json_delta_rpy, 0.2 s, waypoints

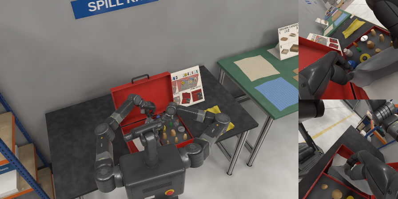R 354 -134 160, 0 0 -100, -13 99 0, 2, tips 16 44 123, 23 64 124, 6 58 125, -10 43 56, -22 42 51. L 538 -135 154, 0 1 -100, -12 99 1, 2, tips 15 -29 124, 23 -47 124, 3 -46 125, -10 -43 56, -22 -42 51. Base. Camera -583 111 1484, 69 -15 -71, -26 -96 -5

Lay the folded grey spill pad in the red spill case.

{"right": {"position": {"x": -1.4, "y": 13.3, "z": -6.9}, "rotation": {"roll": 0.1, "pitch": -0.2, "yaw": 0.0}, "grip": 0.00, "thumb": {"thumb_x": 1.0, "thumb_y": 13.0, "thumb_z": -5.4}, "index": {"index_x": -0.3, "index_y": -2.3, "index_z": -0.8}, "middle": {"middle_x": -0.4, "middle_y": -7.9, "middle_z": -3.4}, "ring": {"ring_x": -0.4, "ring_y": -0.4, "ring_z": 0.0}, "little": {"little_x": 0.6, "little_y": -0.7, "little_z": 0.3}}, "left": {"position": {"x": -0.5, "y": 5.7, "z": -12.7}, "rotation": {"roll": -0.1, "pitch": 0.0, "yaw": 0.0}, "grip": 0.00, "thumb": {"thumb_x": 2.4, "thumb_y": -17.8, "thumb_z": -5.4}, "index": {"index_x": -1.9, "index_y": 7.3, "index_z": -3.0}, "middle": {"middle_x": 2.8, "middle_y": 6.5, "middle_z": -4.6}, "ring": {"ring_x": -0.2, "ring_y": 0.6, "ring_z": -0.3}, "little": {"little_x": 0.7, "little_y": 0.8, "little_z": 0.7}}, "base": {"forward": 0.0, "left": -0.1, "turn_left": 0.0}}
